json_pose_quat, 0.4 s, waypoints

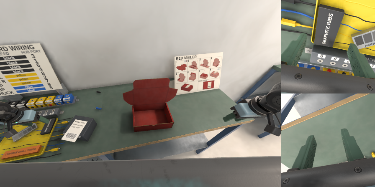R 336 -436 177, 21 1 -98, -1 100 1, 45. L 389 561 86, 26 5 -96, -19 98 0, 73. Base. Head -1 45. Camera 101 -2 589, 71 -2 -71, -2 -100 0
{"right": {"position": [0.336, -0.436, 0.177], "rotation": [0.104, -0.006, 0.995, 0.004], "gripper": 0.045}, "left": {"position": [0.389, 0.561, 0.086], "rotation": [0.132, -0.097, 0.986, 0.014], "gripper": 0.073}, "base": [0.000, 0.000, 0.000], "head": [-0.022, 0.784]}

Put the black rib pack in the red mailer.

{"right": {"position": [0.337, -0.436, 0.177]}, "left": {"position": [0.394, 0.565, 0.022]}, "head": [-0.024, 0.784]}
